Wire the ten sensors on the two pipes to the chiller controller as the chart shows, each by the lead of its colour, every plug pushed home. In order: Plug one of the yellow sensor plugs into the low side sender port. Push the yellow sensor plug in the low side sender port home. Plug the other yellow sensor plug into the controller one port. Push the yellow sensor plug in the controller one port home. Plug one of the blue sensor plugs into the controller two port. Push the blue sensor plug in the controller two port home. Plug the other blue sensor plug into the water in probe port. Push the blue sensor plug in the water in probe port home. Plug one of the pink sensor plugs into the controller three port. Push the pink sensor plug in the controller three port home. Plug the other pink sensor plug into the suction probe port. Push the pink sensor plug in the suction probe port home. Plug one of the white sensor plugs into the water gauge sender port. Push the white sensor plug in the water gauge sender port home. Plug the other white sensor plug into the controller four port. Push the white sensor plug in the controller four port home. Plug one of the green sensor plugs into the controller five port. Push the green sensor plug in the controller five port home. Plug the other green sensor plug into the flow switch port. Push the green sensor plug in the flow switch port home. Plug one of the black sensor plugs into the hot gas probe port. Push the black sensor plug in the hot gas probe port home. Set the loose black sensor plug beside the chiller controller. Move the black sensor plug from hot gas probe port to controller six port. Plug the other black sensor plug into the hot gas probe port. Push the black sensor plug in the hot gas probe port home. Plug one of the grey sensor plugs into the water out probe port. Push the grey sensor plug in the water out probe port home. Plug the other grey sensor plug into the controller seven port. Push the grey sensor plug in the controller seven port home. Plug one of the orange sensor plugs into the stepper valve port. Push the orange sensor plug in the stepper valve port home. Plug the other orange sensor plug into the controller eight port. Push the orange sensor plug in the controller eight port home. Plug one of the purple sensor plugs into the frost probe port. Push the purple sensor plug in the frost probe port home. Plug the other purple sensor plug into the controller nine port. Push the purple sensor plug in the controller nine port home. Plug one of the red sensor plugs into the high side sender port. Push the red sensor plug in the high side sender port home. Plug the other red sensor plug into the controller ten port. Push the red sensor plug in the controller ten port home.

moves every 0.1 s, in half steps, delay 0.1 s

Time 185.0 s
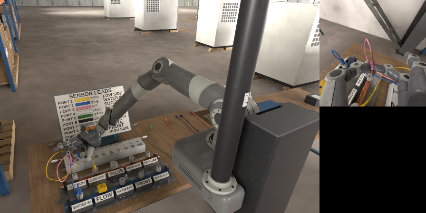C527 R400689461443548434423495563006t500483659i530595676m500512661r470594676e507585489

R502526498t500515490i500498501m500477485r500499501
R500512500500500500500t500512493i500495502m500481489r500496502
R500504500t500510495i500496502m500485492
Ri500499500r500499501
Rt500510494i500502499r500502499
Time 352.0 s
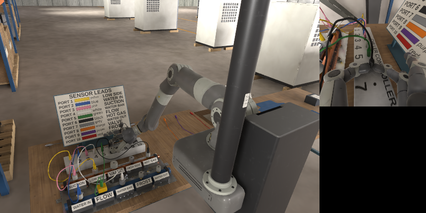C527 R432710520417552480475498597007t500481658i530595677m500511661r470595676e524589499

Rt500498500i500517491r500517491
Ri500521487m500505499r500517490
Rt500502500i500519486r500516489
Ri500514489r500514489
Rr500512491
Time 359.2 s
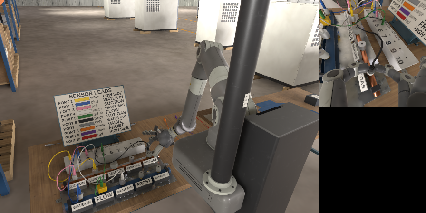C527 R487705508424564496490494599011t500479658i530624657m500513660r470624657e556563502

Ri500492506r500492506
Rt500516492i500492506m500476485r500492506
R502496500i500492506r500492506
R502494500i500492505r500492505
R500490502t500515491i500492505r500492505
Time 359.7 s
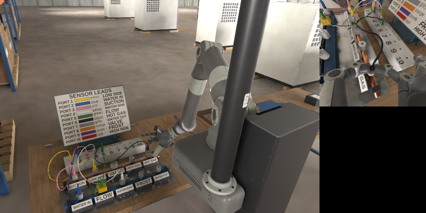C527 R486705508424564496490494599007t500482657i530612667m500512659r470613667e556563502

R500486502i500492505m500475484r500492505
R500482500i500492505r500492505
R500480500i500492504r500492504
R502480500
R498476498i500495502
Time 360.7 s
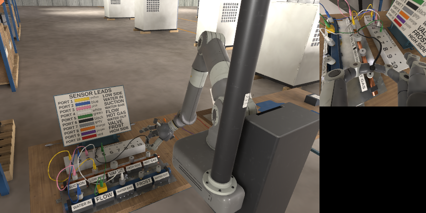C527 R486693508424564496490494599007t500482657i530594676m500512660r470594676e555552498

hold
hold
hold
hold
R498490500
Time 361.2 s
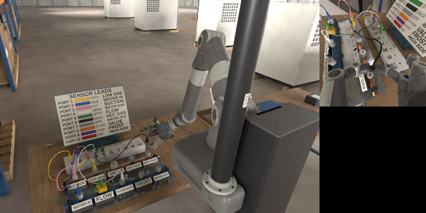C527 R485692508424564496490494599007t500482657i530594677m500512660r470594676e555551497

R494478499
R484460499500500498500
R474440500499498496500
R464424504500498490500
R457414507500498486500
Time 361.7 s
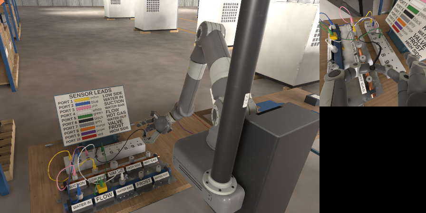C527 R481681508425566495489495599007t500482657i530594677m500512660r470594676e552542493

R447410509501496482500
R442414514502496477500
R438416519502496475500
R435418521502494475500
R433418526502494475500
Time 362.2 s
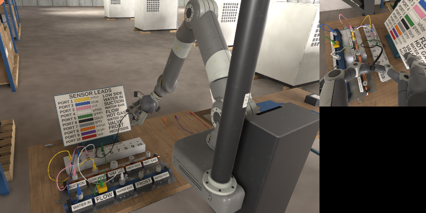C527 R466657512440580494486496599007t500482657i530594677m500512660r470594676e537520472

R436420527502496475500
R436420529502496475500
R439420533504494475500
R444422538504494475500
R447424544504494475500
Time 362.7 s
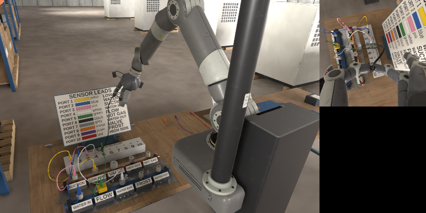C527 R449635520460591494480498598007t500482657i530594677m500512660r470594676e520515456

R452426549504494477500
R457430548503496479500
R467440542503498483500
R475454535502498489500
R484470523501498494500
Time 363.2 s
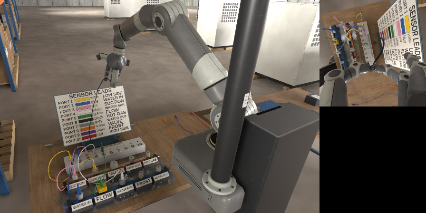C527 R437614533479598495477500597007t500482657i530594677m500512660r470594676e507525457

R492484514
R497494507
hold
hold
hold
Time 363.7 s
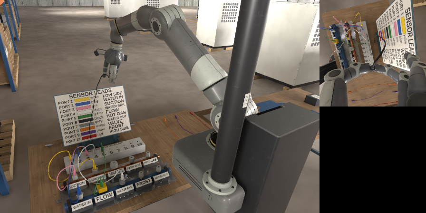C527 R436612535480598495476500597007t500482657i530594677m500512660r470594676e506527459

hold
hold
hold
hold
hold
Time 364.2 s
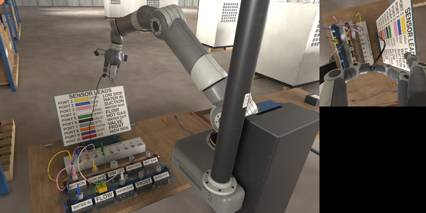C527 R436612535480598495476500597007t500482657i530594677m500512660r470594676e506527458

hold
hold
R504494501
R509488503t500515492m500475482
R517480507
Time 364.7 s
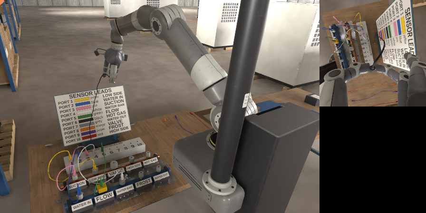C527 R437612535480598496476500597007t500482657i530594677m500512660r470594676e506527458

R526472510
R537462512
R545456517
R554454521
R561456524
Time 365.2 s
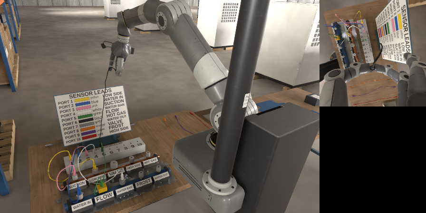C527 R446602539480598496476499597007t500482657i530594677m500512659r470594676e511523458

R565464525e523484502
R570470529500504498500
R570478531500508498500
R574482532499510496500
R574488532499514496500
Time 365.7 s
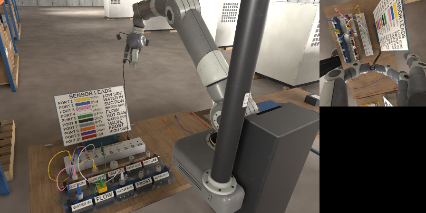C527 R467593547481598497481500598007t500482657i530594677m500512659r470594676e520518459

R574492532501518494500
R574494532501520494500
R574496532501522494500
R576498532499524494500
R578500531499524494500
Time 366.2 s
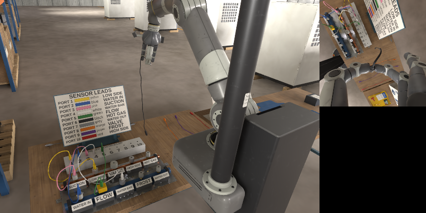C527 R486592556485599500499500600007t500482657i530594677m500512659r470594676e525516461

R576500528501522492500
R576500528501522492500
R575500526499522494500
R579502525499524494500
R579502523499524494500
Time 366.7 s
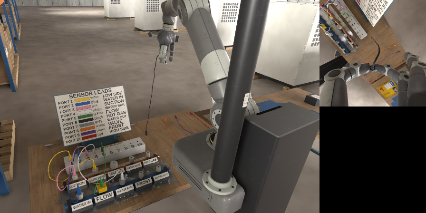C527 R508592564491600502521500598007t500482657i530594677m500512659r470594676e529517464

R579502521499522492500
R578502519499522492500
R579504521499522494500
R576504519499520496500
R572504516497518496500
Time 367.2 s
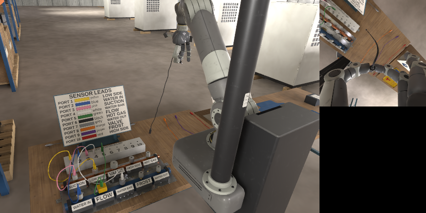C527 R530593569497600502542499591007t500482657i530594677m500512659r470594676e533519469

R563502512497516496500
R551502512499512496500e507512515
R540502507499508496500
R527502505
R517500505
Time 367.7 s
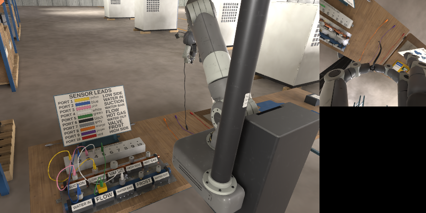C527 R545593572500600500553500585007t500482657i530594677m500512659r470594676e537522474

R511500502
hold
hold
hold
hold
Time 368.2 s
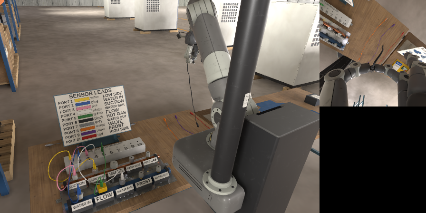C527 R547594573501600500553499585007t500482657i530594677m500512659r470594676e538522474

hold
hold
hold
hold
hold
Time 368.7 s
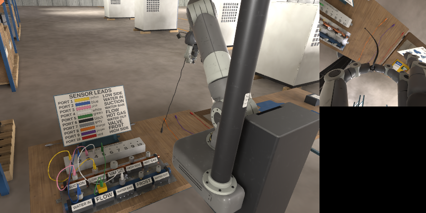C527 R547594573501600500553499585007t500482657i530594677m500512659r470594676e538522474

hold
hold
hold
hold
hold
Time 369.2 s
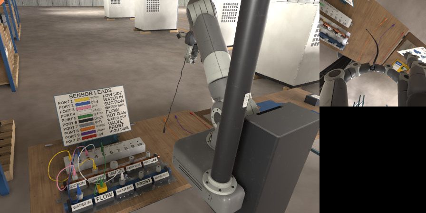C527 R547594573501600500553499585007t500482657i530594677m500512659r470594676e538522474

hold
hold
hold
hold
hold
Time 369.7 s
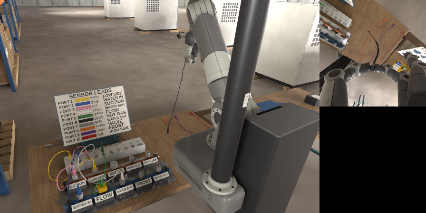C527 R547594573501600500553499585007t500482657i530594677m500512659r470594676e538522474

hold
hold
hold
hold
hold
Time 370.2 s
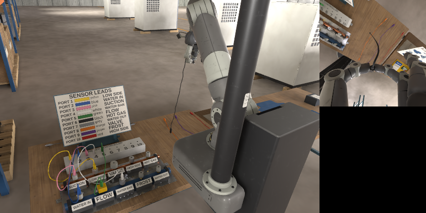C527 R547594573501600500553499585007t500482657i530594677m500512659r470594676e538522474

hold
hold
hold
hold
hold
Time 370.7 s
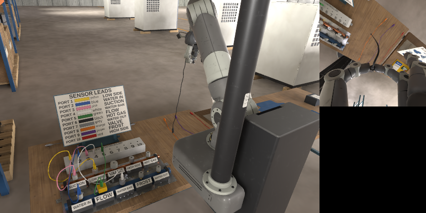C527 R547594573501600500553499585007t500482657i530594677m500512659r470594676e538522474

hold
hold
hold
hold
hold
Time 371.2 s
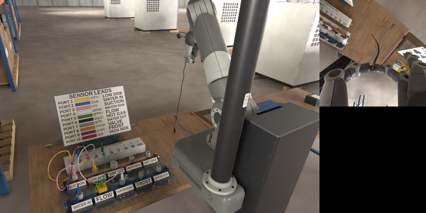C527 R547594573501600500553499585007t500482657i530594677m500512659r470594676e538522474

hold
hold
hold
hold
hold
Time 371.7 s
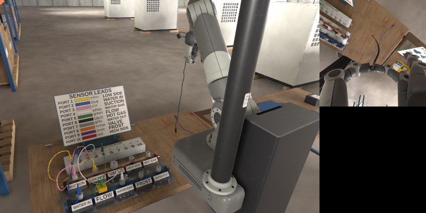C527 R547594573501600500553499585007t500482657i530594677m500512659r470594676e538522474

hold
hold
hold
hold
hold
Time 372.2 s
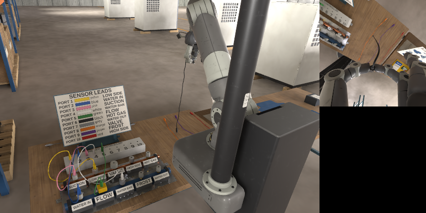C527 R547594573501600500553499585007t500482657i530594677m500512659r470594676e538522474

hold
hold
hold
hold
hold
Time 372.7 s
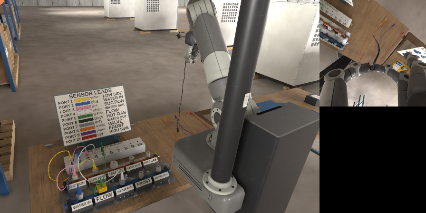C527 R547594573501600500553499585007t500482657i530594677m500512659r470594676e538522474

hold
hold
hold
hold
hold
